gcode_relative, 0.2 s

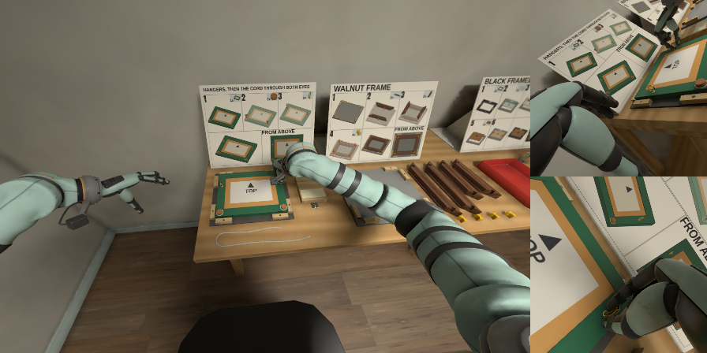R 541 -94 37, 0 -1 -100, 96 27 0, 1, tips 8 29 104, 14 48 105, 4 37 63. L 448 276 111, 12 -34 -93, -74 60 -31, 81, tips 13 10 103, 17 -89 104, 3 -81 105. Base. Head -5 42. Camera 135 -6 518, 66 -7 -75, -9 -100 1

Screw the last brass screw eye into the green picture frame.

T1 G91 G1 X0.0 Y0.0 Z0.0 A0.0 B0.0 C0.0 S0.0
T1 M100 (thumb) 1.9 1.0 0.0
T2 G91 G1 X0.0 Y0.0 Z0.0 A0.0 B0.0 C0.0 S61.3
T2 M100 (index) -2.1 0.0 0.0
T2 M100 (middle) 1.0 24.5 -32.2
